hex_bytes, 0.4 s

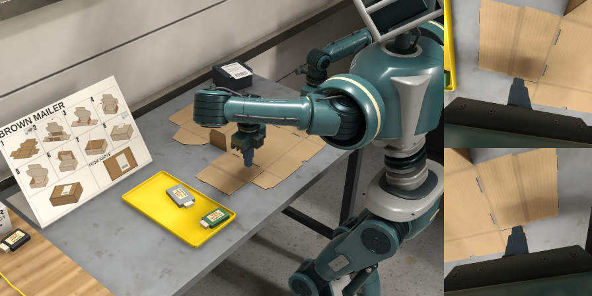R 299 1055 1654, -1 100 0, 66 0 75, 0. L 68 1055 1386, 0 100 1, 66 -1 75, 0. Base. Camera 1120, -1 59 81, 100 1 0

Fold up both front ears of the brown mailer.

5DA9299FA800800800FF25D76D8A0280F7FC802FFF800800800
